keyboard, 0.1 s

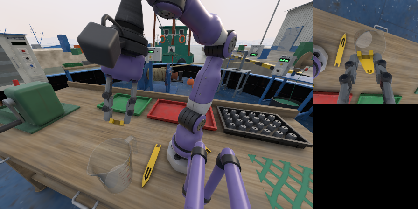R -77 122 174, -23 96 -15, -97 -25 -7, 25. Camera 432, 0 50 87, 100 0 0

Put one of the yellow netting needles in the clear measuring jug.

> a8 r2 s13 k2 e3 x25
